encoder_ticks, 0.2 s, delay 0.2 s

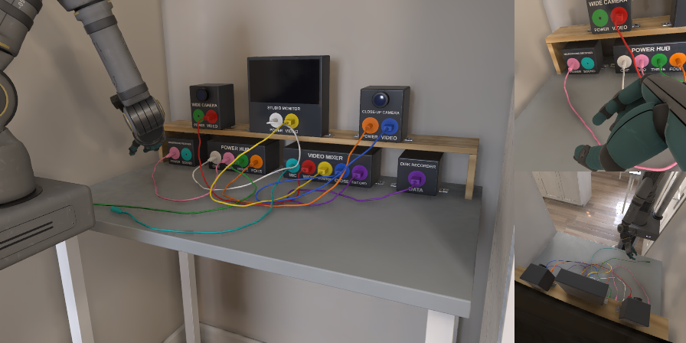R joints 10 25 -12 136 -72 -56 90, 437 37 133, 9 79 -61, 99 -15 -5, 16, tips 13 20 104, 13 59 105, 5 37 62. Torso joints 581. Base. Camera -312 -693 363, 84 46 -28, 48 -88 -3
2166,2337,1914,3596,1230,1413,3077,16,13,20,104,13,59,105,5,37,62,581,0,0,2048

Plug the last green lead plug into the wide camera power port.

2118,2458,1934,3564,1142,1342,2965,16,13,20,104,13,60,105,5,36,62,581,0,0,2048
